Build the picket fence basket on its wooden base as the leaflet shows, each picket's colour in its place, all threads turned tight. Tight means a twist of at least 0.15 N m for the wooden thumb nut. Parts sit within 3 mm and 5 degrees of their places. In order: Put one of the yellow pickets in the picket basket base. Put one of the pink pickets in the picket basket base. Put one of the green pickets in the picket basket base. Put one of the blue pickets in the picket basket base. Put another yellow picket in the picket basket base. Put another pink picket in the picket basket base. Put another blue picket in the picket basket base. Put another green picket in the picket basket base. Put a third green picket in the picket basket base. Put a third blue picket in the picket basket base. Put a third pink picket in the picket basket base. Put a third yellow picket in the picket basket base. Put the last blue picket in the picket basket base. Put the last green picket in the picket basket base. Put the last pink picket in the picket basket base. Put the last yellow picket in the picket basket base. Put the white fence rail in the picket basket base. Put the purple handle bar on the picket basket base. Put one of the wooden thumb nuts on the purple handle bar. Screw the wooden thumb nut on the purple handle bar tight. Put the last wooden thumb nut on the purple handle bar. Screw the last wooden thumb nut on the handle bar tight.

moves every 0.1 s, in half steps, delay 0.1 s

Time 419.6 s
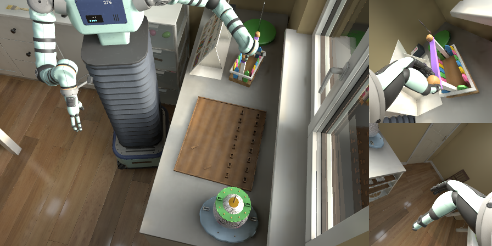C558 R394756420500600500504500400081t513490603i518589604m503590605e345755481 L577796536500600500493500400024t514479605i518443605m503442605e532732569

L498498502500496500500t500498500i500501500m501500500
L498498502500490500500t500501500i500499500
L496496503500468500500t500501500i500498500m500498500
L496496501500444500500t500502500i500497500m500497500
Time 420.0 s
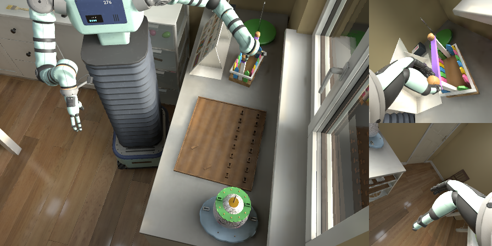C558 R393756420500600500504500400081t513490603i518589604m503590605e345755481 L577796536500600500500500400026t514481605i518443606m504442605e533731569

L498498500500422500500t500502500i500497500m500497500e525484464
L500496502500408500500t500504500i500495500m500496500
L498496502500404500500
L498494500500402500500t499502500
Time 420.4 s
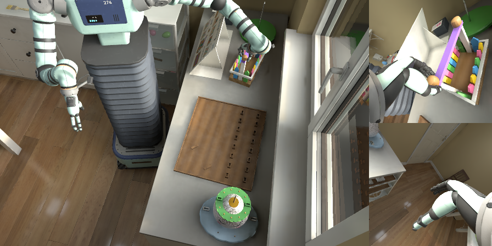C558 R394756420500600500504500400081t513490603i518589604m503590605e345755481 L577797537500600500551500414031t514483605i518439606m504439605e538728562

L496494503500402500500
L496496503498404500500
L496496503498404498500
L496496503500402500500
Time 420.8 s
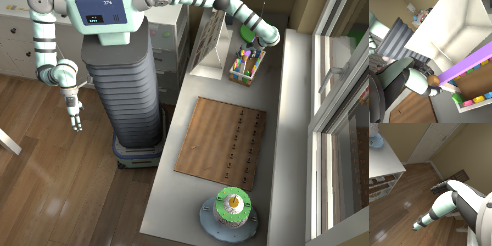C558 R394756420500600500504500400081t513490603i518589604m503590605e345755481 L577796537500600500598500482036t513485605i518437606m504437605e540725559

L496498503500402500500
L496498503500402500500
L496496501500402498500
L494496501498404498500e454510575
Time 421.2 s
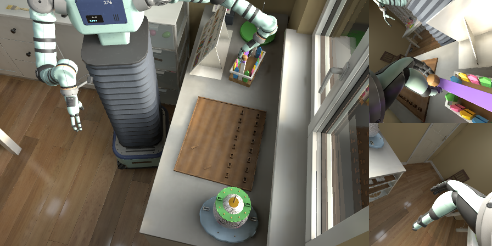C558 R394756420500600500504500400081t513490603i518589604m503590605e345755481 L577796537500600501583500555036t513485605i518437606m504437605e537724568

L495498503498404498500
L496498501500402498500
L496496501500402498500
L496496501498404498500
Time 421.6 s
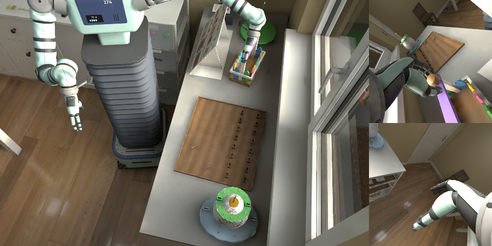C558 R393756421500600500504500400081t513490603i518589604m503590605e345755481 L576796537499600502522499597036t513485605i518437606m504437605e526725585

L496496499497418496500m500500501
L495496497499436496500e462498532
L497496496500464498500
L498496498498488498500
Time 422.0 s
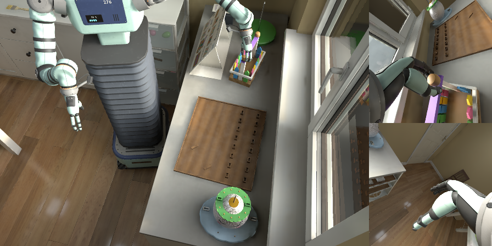C558 R393756421500600500504500400081t513490603i518589604m503590605e345755481 L576796537499600500466499594036t513485605i518437606m504437606e516722595

hold
L498498498
hold
hold
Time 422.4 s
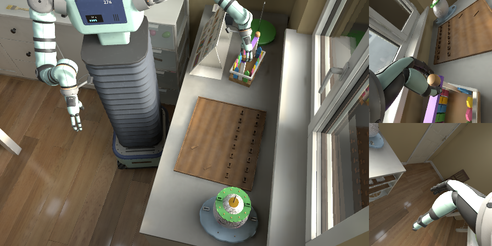C558 R394756420500600500504500400081t513490603i518589604m503590605e345755481 L576796537500600500464500593036t513485605i518437606m504437606e515723596

L498496498500502500500t500494500i500506500m500506500e496508499
L498496500502504500500e493516497
L496498501502504500500t500497500i500503500m500503500e493516497
L498498498500504500500t500496499i500503499m500501499e493512497
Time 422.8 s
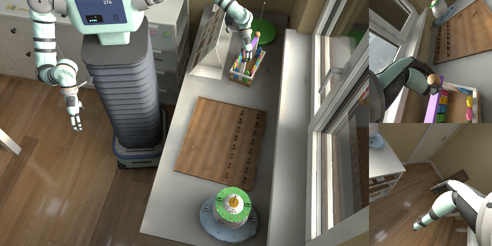C558 R393756420500600500504500400081t513490603i518589604m503590605e345755481 L576796537500600500465500594027t513480605i518440606m504441606e514725596

L498496500500504500500t500492498i500506499m500502499e497510496
L498496500500506500500t500491498i500506499e499506496
L498496500500508500500t500495499i500505499e503504495
L498496500500514500500t500494499i500506499m500503500e507500494
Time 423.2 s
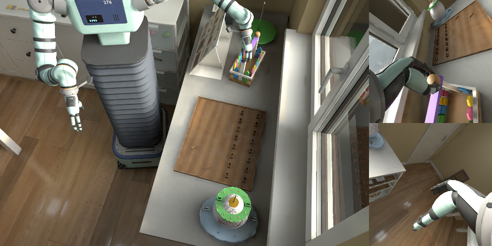C558 R394756420500600500504500400081t513490603i518589604m503590605e345755481 L576796537500600500469500595024t513478604i518441606m503442605e513727595

L498498500500534500500m500503499
L498496500500556500500m500503499
L498498500500574500500
L498498500500586500500t500495499i499505499
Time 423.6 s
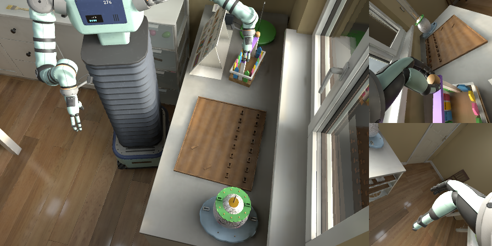C558 R394756420500600500504500400081t513490603i518589604m503590605e345755481 L576796537500600500502500600023t513478604i518442606m503442605e517728591

L498496500502592500500t500496499m500502500
L500496500502594500500i500504499
L500498500502594500500t500497499i500503499
L498496500502594500500
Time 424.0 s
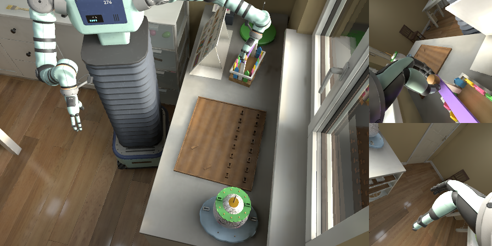C558 R394756420500600500504500400081t513490603i518589604m503590605e345755481 L576796537500600499566500575024t514478604i518442606m503443605e529728578

L498496502502592500500t499498499m501501499
L500498502502592500500t499494499i500504499m501502499
L500496502504594499500t500492499i500506499m501503499
L500496500504594499500t500490498i500507498m500504499
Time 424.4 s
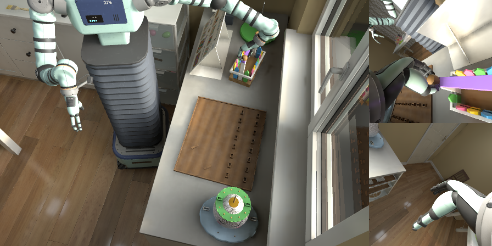C558 R394756420500600500504500400081t513490603i518589604m503590605e345755481 L576796537500600499599500513024t513478604i518442605m504442605e537728564

L500496500502592500500t501490498
L498496500502590500500t501492498
L498498502502580498500t501494499i499506499
L498496502500566500500i499505499
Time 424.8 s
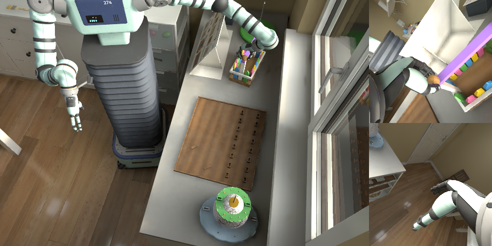C558 R394756420500600500504500400081t513490603i518589604m503590605e345755481 L577796536500600500584500445023t513478604i518442605m503442605e539728559

L498496502500538500500t500495499m500503499
Lt500495499i500504499
Lt500497499i500502499m501501499
hold
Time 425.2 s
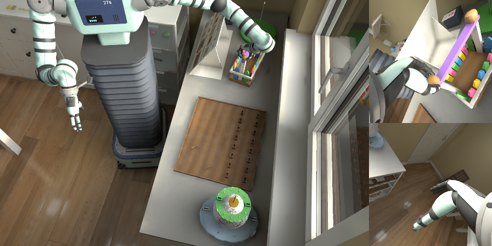C558 R393756420500600500504500400081t513490603i518589604m503590605e345755481 L577796537500600500568500427023t513479604i518443605m503443605e538729560

Lt500498500i500501500m500501500
L498496500500496500500t500499500i500501500
L498496500500488500500t500501500i500500501m499500500
L498498502500468500500i500499500m500499500
L498498502500446500500t500502500i500498500m500498500
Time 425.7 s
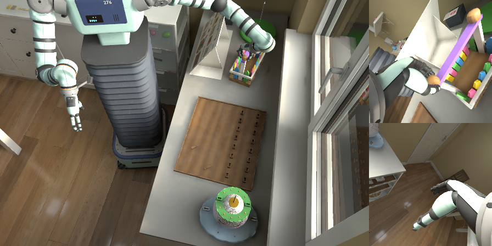C558 R394756420500600500504500400081t513490603i518589604m503590605e345755481 L577796537500600500572500430025t513480605i518442605m503442605e538728560

L498496500500426500500t500502500i500497500m500497500
L496496501500414500500t500505500i500495500m500495500
L496496501500410500500
L496496503500410498500i500498500
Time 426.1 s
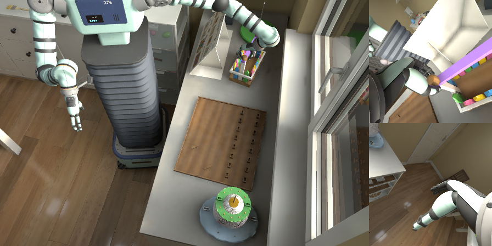C558 R394756420500600500504500400081t513490603i518589604m503590605e345755481 L577797537500600500597500477031t512482604i518439605m503439605e539727559

L496496503500410498500
L495496503498412500500
L494496501498410500500
L496498501500410500500
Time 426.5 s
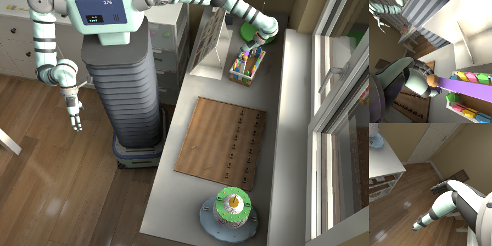C558 R394756420500600500504500400081t513490603i518589604m503590605e345755481 L576796537500600501590500545037t512485604i518437605m503436605e536726568

L498498500500410498500
L498496500498412498500
L496496501498422498500
L496496501498436498500
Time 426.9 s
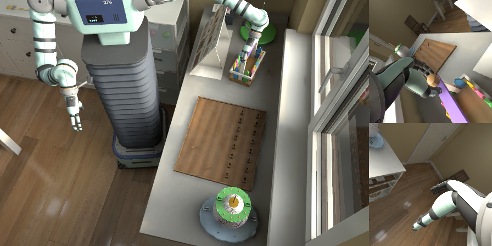C558 R394756420500600500504500400081t513490603i518589604m503590605e345755481 L576797537500600501547499588037t512485604i518437605m503436605e526727583

L496496499498464498500
L496498499500490498500
hold
hold
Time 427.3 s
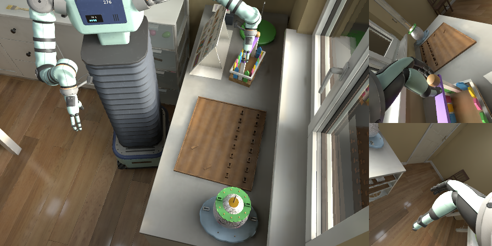C558 R393756421500600500504500400081t513490603i518589604m503590605e345755481 L576796537500600500511500599037t512485604i518437605m503436605e521727589

Lt500496500i500503500m501503500
Lt500494500i500505500m501505500
L498496500500502500500i500505500m500505500
Lt500495500i500505500m500505500
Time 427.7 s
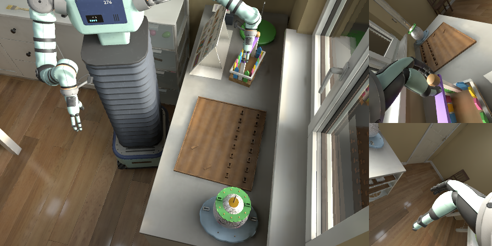C558 R394756420500600500504500400081t513490603i518589604m503590605e345755481 L576796537500600500511500599031t513482605i518439605m504438605e520727589

L498496500500502500500t500496500i500501500m500506500
L498496500500504500500t500496500m500501500
Lt500495499i500505499m500502499
L498498500500508500500t501485495i500513496m500506497
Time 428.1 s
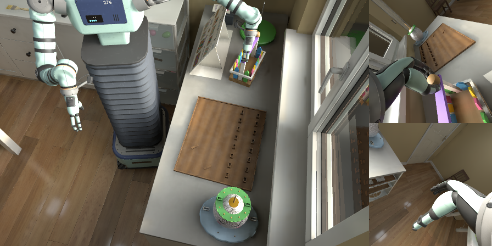C558 R394756420500600500504500400081t513490603i518589604m503590605e345755481 L576796537500600500513500599025t513479605i518440606m503442606e521727589

L498496500500532500500t503475490i499520494m500510496
L498496500500554500500t503473489i499521493m500511496
L498496500500564500500i499521493
L498496500500564500500t502476491i499519494m501509497
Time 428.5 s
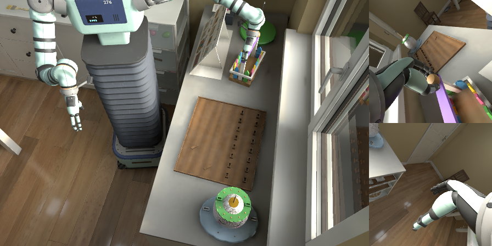C558 R394756420500600500504500400081t513490603i518589604m503590605e345755481 L576796537500600500535500594021t513476604i518442605m503443605e525727584

L498496500500540500500t502474489i499521493m501510496
hold
Lt502476491i499518494m501509497
Lt501482494i499515496m501507498
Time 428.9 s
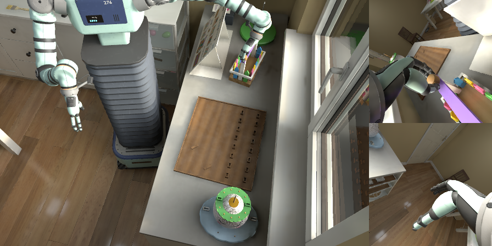C558 R394756420500600500504500400081t513490603i518589604m503590605e345755481 L576796537499600500562501579021t513476604i518442605m503443605e530727578

L498496500502504500500
L498496500502528500500
L498496500500556500500
L498496500500566500500
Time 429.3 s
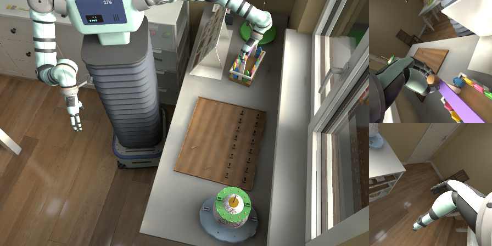C558 R393756420500600500504500400081t513490603i518589604m503590605e345755481 L576796537500600500569500573022t512477604i519442606m503443605e532727575

L500496500500562498500t503479493i498515495m501508497
L498496500500538500500t503481493i498514495
L498496502502514500500t503480493i499516495
Lt502481494i500514496
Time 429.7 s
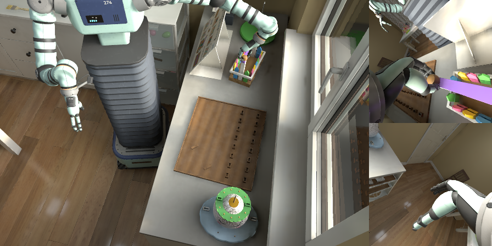C558 R394756420500600500504500400081t513490603i518589604m503590605e345755481 L576796537500600500592500538022t512477604i518443605m504443605e536727567

Lt502479493i499515495
L498496502500504500500t503475491i499518494m500509497
L498496502500528500500t504473489i499520493m500510496
L498496502500554500500
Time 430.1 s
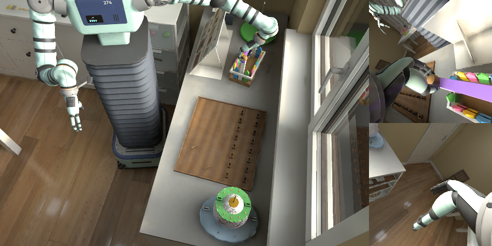C558 R393756420500600500504500400081t513490603i518589604m503590605e345755481 L576796537500600500593500536022t512477604i518443605m504443605e537727566

L498496500500564500500t503480493i498515495m501508497
L498496500500562500500t503481494i498513496
L498496500500538500500
L498496502500512498500m501507498
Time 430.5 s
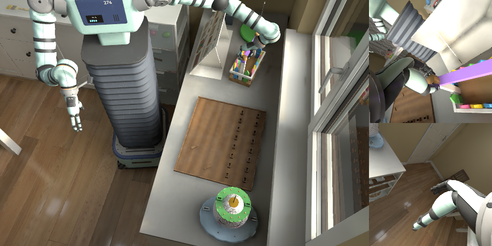C558 R394756420500600500504500400081t513490603i518589604m503590605e345755481 L576796537500600500600500491022t512477604i518443605m503443605e539727560

hold
L498496502500500500500t503479492i498515495m501508497
Lt504476491i498517494m501509496
L498496502500504500500t504473489i498519493m501511496
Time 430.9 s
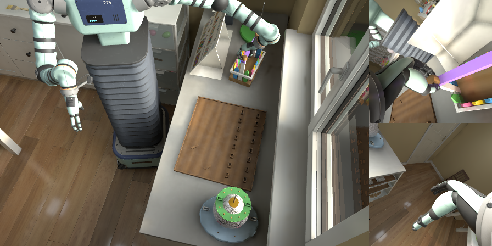C558 R393756420500600500504500400081t513490603i518589604m503590605e345755481 L577796537500600500599500485022t512477604i518443605m503443605e539727560

L498496502500528500500
L498496500500554500500
L498496500500564500500t503476490i500517494m501509496
L498496500500562498500t501479493i500515496m500508498
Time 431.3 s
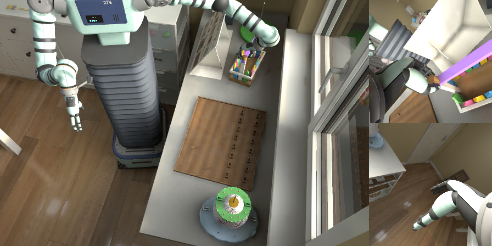C558 R394756420500600500504500400081t513490603i518589604m503590605e345755481 L577796537500600500593500464021t514477604i516443605m503443605e539727559

L498496500500538498500t501477492i500516495m500509497
L498496502500512500500t502474490i500518494
Lt501475491i500517494
Lt500481493i500513495m501507497
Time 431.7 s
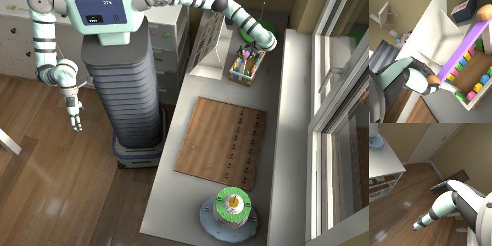C558 R394756420500600500504500400081t513490603i518589604m503590605e345755481 L577796537500600500578500438021t514477604i517443605m503443605e539728560

Lt500485495i500510497m501506498
Lt500495499i500503500m500502500
Lt501500500i500499500m499500500
Lt501501500i499499500m500499500
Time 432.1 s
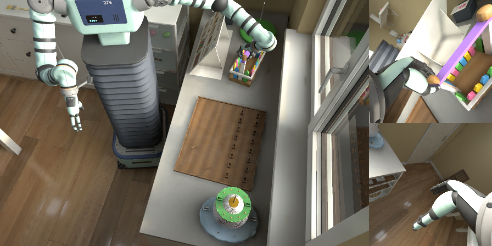C558 R394756420500600500504500400081t513490603i518589604m503590605e345755481 L577796537500600500579500438023t513478604i518443606m503442606e539728560

Lt501501500i499498500m500498500
Lt500502500i500498500m500498500
Lt500506500i500494500m500495500
hold
Lt499504500i500497500m501497500
hold
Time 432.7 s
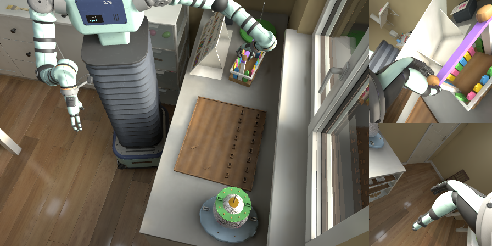C558 R394756420500600500504500400081t513490603i518589604m503590605e345755481 L577796537500600500579500438034t514483604i517437605m502437606e539728560

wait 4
Lt500494500i500506500m500506499
L498494500500502500500
Li500506500m500506500
L498496500500502500500t500496500i500506500m500505500
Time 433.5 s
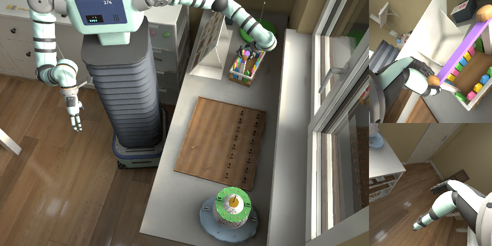C558 R394756420500600500504500400081t513490603i518589604m503590605e345755481 L577796537500600500578500438028t513481604i517440606m503440605e539727560

Lt500496500i500501500m500499500
L498496500500502500500t500496499i500504499m500502499
L498496500500504500500t501485496i500511497m500506498
L498498500500508500500t502476491i499518494m501510497
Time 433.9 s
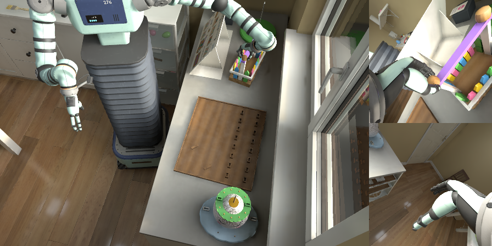C558 R393756420500600500504500400081t513490603i518589604m503590605e345755481 L577796537500600500577500437025t513479605i518442606m503441605e539727560

L498496498500530500500t501481493i499514495m501508497
L498496498500556498500t501481493i499514495m501509497e496500511
L498496498500566498500t501479493i500515495
L496496499500562500500t501477492i500517495m500510497
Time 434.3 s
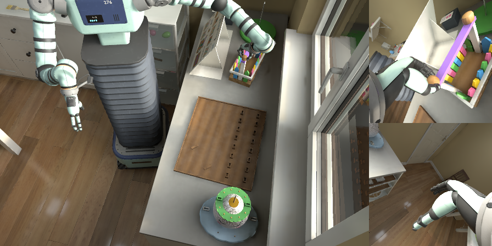C558 R394756420500600500504500400081t513490603i518589604m503590605e345755481 L577796537500600500560500420021t514477604i517444605m503443605e538727561

L498496498500538500500t502473490i499518494
L498496500t502472489i499518493m500511496
Li499519493
Lt501475491i499517494m501510497
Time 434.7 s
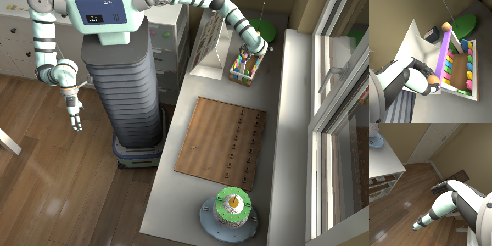C558 R394756420500600500504500400081t513490603i518589604m503590605e345755481 L577796536500600500534500406021t514477604i518445605m503443605e537729564

L496496501500504500500t500480494i498513496m501508498
L496496501500526500500m501508497
L496496499500548500500t500478493
L496496499500558500500t501475490i499516494m501509496
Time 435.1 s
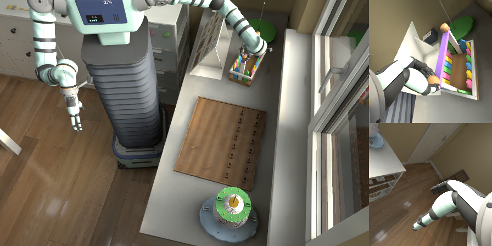C558 R394756420500600500504500400081t513490603i518589604m503590605e345755481 L577796536500600500526500403021t514478604i518445605m503444606e536729565

L496496501498556500500t501473489i499518493m501510496
L496496501500534500500t501472488m501511496
L496496501500512500500
Lt501475490i498516494m500510496
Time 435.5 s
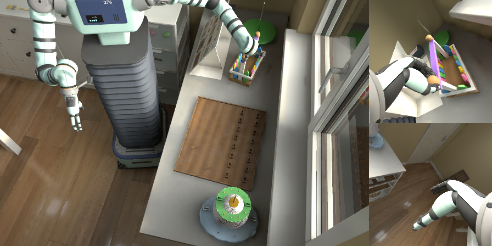C558 R394756420500600500504500400081t513490603i518589604m503590605e345755481 L577796536500600500490500401020t514477604i519445605m504443605e532732570

Lt501474489i498517493
Lt500480493i499513496m500508497
Lt500477492i499514495m501509497
Lt500488497i500507498m501504499
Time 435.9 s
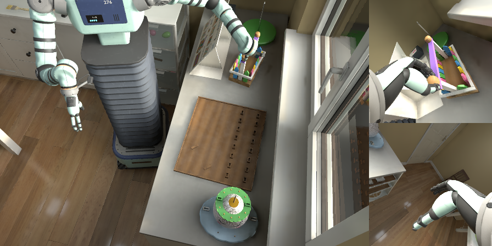C558 R394756420500600500504500400081t513490603i518589604m503590605e345755481 L577796536500600500488500401021t513478604i518445605m503443605e532732570

Lt500499500i499500500m500501500
Lt500501500i500499500m500499500
Lt500501500i500499500m500498500
Lt500501500i500498500m500498500
Lt500502500i500498500m500497500
Lt499506500i500493500m500494500
Li500494500m500496500
Lt499504500i500496500
